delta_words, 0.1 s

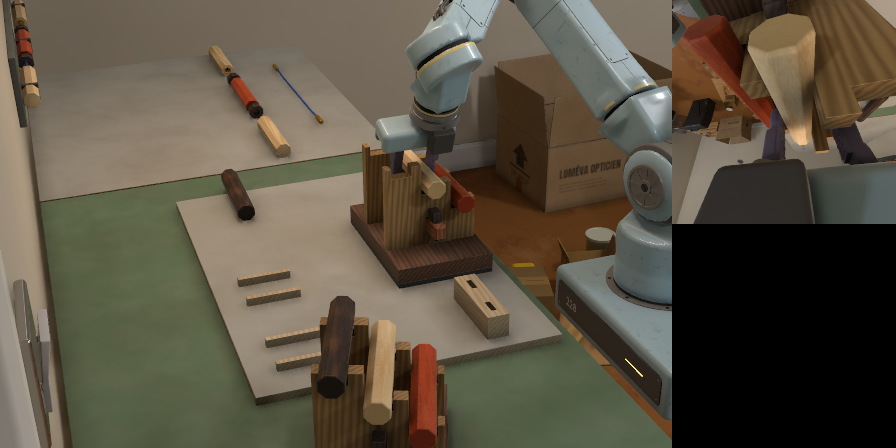R 105 611 1405, -10 94 33, -95 0 -30, 40. Camera 751, -2 45 89, 100 4 0

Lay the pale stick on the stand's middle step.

R right 0 open 2
